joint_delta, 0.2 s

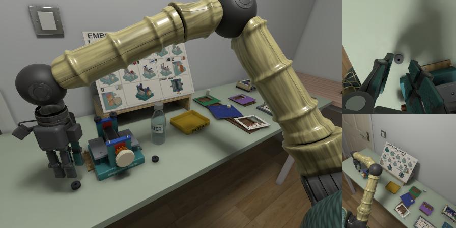R joints 141 17 42 94 -39 -68 25, 752 -44 88, 0 0 -100, 34 -94 0, 32. Torso joints 394. Base. Camera 395 201 458, 25 -83 -49, -95 -31 5

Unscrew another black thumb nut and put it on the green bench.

R552463449472584484722500 B500500500
